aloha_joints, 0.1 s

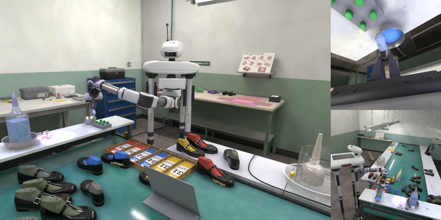R joints 29 100 77 88 61 78 -142, 288 -569 977, -49 -21 -85, 39 -92 1, 14. Torso joints 527. Base. Camera 1774 -180 1326, -97 8 -24, 8 100 2
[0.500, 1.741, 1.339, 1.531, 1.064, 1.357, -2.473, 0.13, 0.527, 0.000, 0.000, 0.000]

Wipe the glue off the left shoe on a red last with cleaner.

[0.330, 1.724, 1.319, 1.687, 1.070, 1.378, -2.489, 0.00, 0.528, 0.000, 0.000, 0.000]
